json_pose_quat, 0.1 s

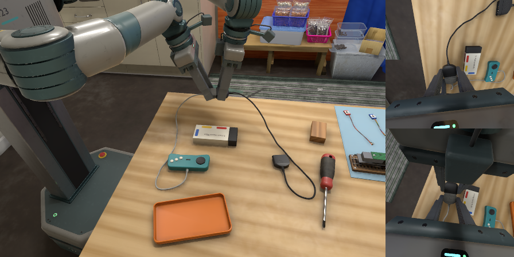R 645 84 109, 36 11 -93, 29 -96 0, 40. L 683 96 106, -20 -6 -98, 29 -96 0, 42. Camera 863 -540 563, -31 67 -67, 94 34 -9
{"right": {"position": [0.645, 0.084, 0.109], "rotation": [0.028, -0.971, -0.146, -0.187], "gripper": 0.040}, "left": {"position": [0.683, 0.096, 0.106], "rotation": [0.015, 0.984, 0.146, -0.105], "gripper": 0.042}}

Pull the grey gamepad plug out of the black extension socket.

{"right": {"position": [0.622, 0.078, 0.109], "rotation": [0.027, -0.972, -0.147, -0.179], "gripper": 0.028}, "left": {"position": [0.688, 0.099, 0.106], "rotation": [0.015, 0.984, 0.149, -0.095], "gripper": 0.028}}
